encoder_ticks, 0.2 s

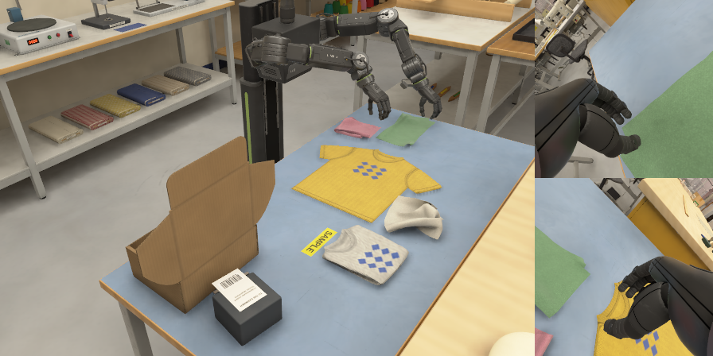R joints 117 39 -120 101 73 -57 69, 592 -161 132, 0 0 -100, 100 0 0, 40, tips 12 13 105, 18 65 105, 3 66 105, -10 65 102, -23 67 92. L joints 102 24 -123 76 72 -45 67, 668 126 35, 0 0 -100, -100 1 0, 24, tips 13 -21 104, 18 -57 105, 3 -58 105, -10 -58 102, -23 -60 92. Torso joints 616. Base. Camera 1308 -1591 882, -56 63 -55, 76 64 -4
3382,2495,679,3200,2877,1404,2836,40,12,13,105,18,65,105,3,66,105,-10,65,102,-23,67,92,3211,2318,650,2913,2866,1540,2805,24,13,-21,104,18,-57,105,3,-58,105,-10,-58,102,-23,-60,92,616,0,0,2048

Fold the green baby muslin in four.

3382,2495,679,3200,2878,1405,2836,40,13,14,104,18,65,105,3,65,105,-10,66,102,-23,67,92,3181,2311,655,2894,2836,1548,2824,24,13,-21,104,17,-58,105,3,-58,105,-10,-58,102,-23,-60,92,616,0,0,2048
